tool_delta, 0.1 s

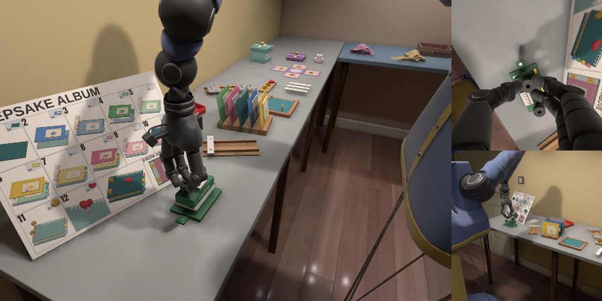R -88 415 520, 0 100 0, -64 0 77, 15, tips 0 -19 176, 15 18 177, -15 19 177. Base. Camera 509, 1 54 84, 100 -1 0

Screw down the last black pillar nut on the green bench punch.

R501501500500499552485t500512495i500492497m500490497 B500500500
